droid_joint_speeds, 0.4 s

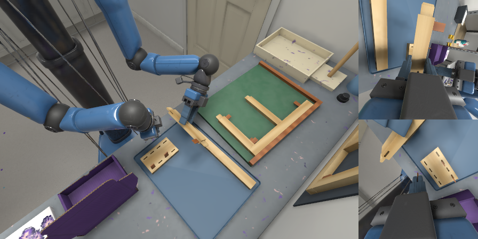R joints -37 13 103 18 -113 -16, 386 92 150, -14 25 -96, 86 -46 -24, 2. L joints 26 -1 110 50 -108 -4, 438 207 151, 22 -70 -68, -2 -70 71, 35. Torso joints 734. Base. Camera 705 -31 776, -40 31 -86, 66 75 -4

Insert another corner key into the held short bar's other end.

[0.15, -0.18, 0.33, 0.52, 0.29, 1.28, 1.00, 0.00, 0.00, 0.00, 0.00, 0.00, 0.00, 1.00, 0.000, 0.000, 0.000, 0.000]
